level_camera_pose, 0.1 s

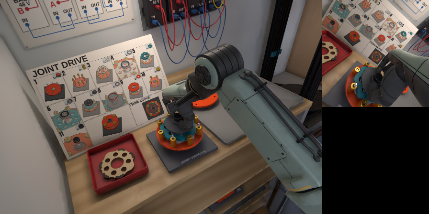R 6 409 444, -1 100 3, -48 -4 88, 15, tips 22 32 129, 23 79 131, 8 54 76, -14 52 67. Base. Camera 504, -7 62 78, 99 11 0
R502602361499600503452496588015t500500500i500500500m500500500r500500500 B500500500

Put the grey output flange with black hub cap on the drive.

R502604361498600503452496588001t501511496i502490496m500499501
